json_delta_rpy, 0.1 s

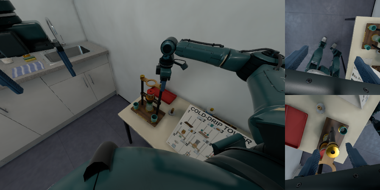R 476 -268 319, -1 0 -100, -91 42 1, 62. L 389 152 514, 0 0 -100, 33 -94 0, 110. Base. Head -18 45. Camera 107 -26 665, 67 -22 -71, -32 -95 0

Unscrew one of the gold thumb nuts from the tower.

{"right": {"grip": 0.51}}
